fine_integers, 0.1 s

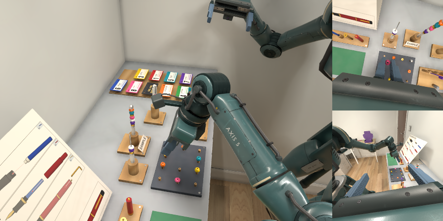R 420 -114 332, -3 96 -27, 99 7 15, 110. L 513 256 125, 41 2 -91, 5 -100 0, 14. Camera 400 700 593, 20 -77 -61, -96 -26 1
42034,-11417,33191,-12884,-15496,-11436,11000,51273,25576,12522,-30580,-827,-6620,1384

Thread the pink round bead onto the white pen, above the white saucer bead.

42028,-11434,33192,-12879,-15493,-11434,11000,55132,25504,15057,-30560,-831,-6684,0
